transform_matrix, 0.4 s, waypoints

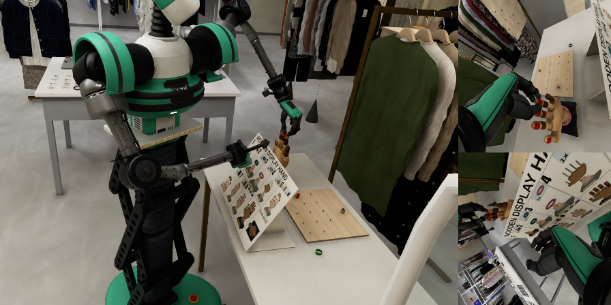R 124 291 276, -78 63 4, 25 37 -90, 28, tips 15 25 124, 21 69 125, 4 68 125, -12 69 122, -28 71 109. L 144 570 266, 2 -3 -100, -100 -5 -2, 8, tips 15 -35 124, 24 -57 125, 6 -57 125, -10 -41 65, -21 -39 59. Base. Camera 909 -697 937, -57 67 -48, 72 69 10
right matrix: 0.580 0.250 -0.776 0.124 0.684 0.369 0.630 0.291 0.444 -0.895 0.043 0.276; gripper: 0.028; thumb: 0.015 0.025 0.124; index: 0.021 0.069 0.125; middle: 0.004 0.068 0.125; ring: -0.012 0.069 0.122; little: -0.028 0.071 0.109
left matrix: 0.054 -0.998 0.022 0.144 -0.998 -0.054 -0.029 0.570 0.030 -0.020 -0.999 0.266; gripper: 0.008; thumb: 0.015 -0.035 0.124; index: 0.024 -0.057 0.125; middle: 0.006 -0.057 0.125; ring: -0.010 -0.041 0.065; little: -0.021 -0.039 0.059
base: 0.000 0.000 0.000

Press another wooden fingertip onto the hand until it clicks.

right matrix: 0.580 0.250 -0.776 0.125 0.684 0.369 0.630 0.290 0.443 -0.895 0.043 0.276
left matrix: 0.054 -0.998 0.022 0.144 -0.998 -0.054 -0.029 0.570 0.030 -0.020 -0.999 0.261; gripper: 0.000; thumb: 0.016 -0.048 0.120; index: 0.022 -0.049 0.123; middle: 0.006 -0.049 0.122; ring: -0.010 -0.041 0.061; little: -0.021 -0.039 0.054
